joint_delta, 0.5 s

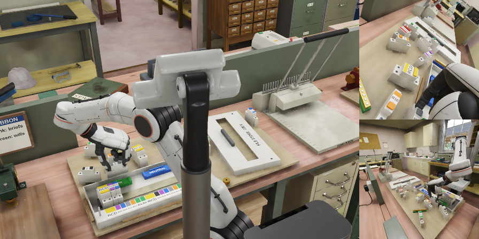R joints -25 32 82 -64 104 95, 630 121 95, 0 0 -100, -8 -100 0, 24, tips 21 34 177, 22 96 178, 9 62 105, -14 57 93, -30 55 84. Torso joints 424. Base. Camera -516 406 1009, 76 -37 -53, -45 -89 -3

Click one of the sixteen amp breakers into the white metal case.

R506493404426740441483t501516497i501484497m500499491r499500492l502502493 B500500500
